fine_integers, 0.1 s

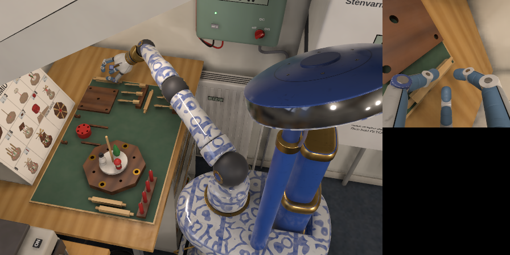R 657 -503 861, 75 0 -66, 33 -87 37, 28, tips 0 -22 146, 19 11 146, -19 11 146. Base. Camera 52 721 2062, 12 -63 -77, -98 -19 0
65698,-50309,86070,25921,6976,11750,2808,0,-2182,14643,1909,1113,14637,-1919,1118,14630,0,0,0

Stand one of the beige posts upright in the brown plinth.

65787,-50202,85934,25861,6934,11810,2832,0,-2192,14647,1900,1123,14599,-1943,1136,14641,22,-18,1
